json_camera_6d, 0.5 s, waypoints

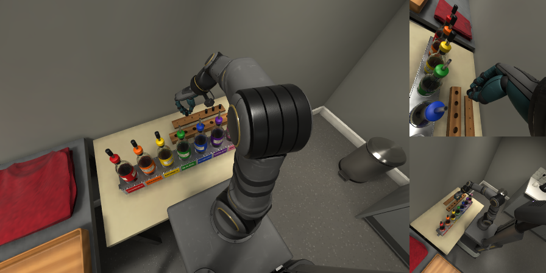R -70 -93 648, -1 56 83, -98 -16 10, 6, tips 12 27 104, 19 45 105, 3 45 104. Base. Camera 734, 0 -56 -83
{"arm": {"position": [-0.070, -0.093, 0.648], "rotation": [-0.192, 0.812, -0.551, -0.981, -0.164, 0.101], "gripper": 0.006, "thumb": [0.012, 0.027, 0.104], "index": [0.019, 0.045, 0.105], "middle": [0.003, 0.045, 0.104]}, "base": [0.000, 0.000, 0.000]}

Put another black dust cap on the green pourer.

{"arm": {"position": [-0.084, -0.059, 0.566], "rotation": [-0.175, 0.814, -0.554, -0.985, -0.149, 0.091], "gripper": 0.000, "thumb": [0.014, 0.037, 0.102], "index": [0.017, 0.037, 0.102], "middle": [0.003, 0.043, 0.104]}, "base": [0.000, 0.000, 0.000]}
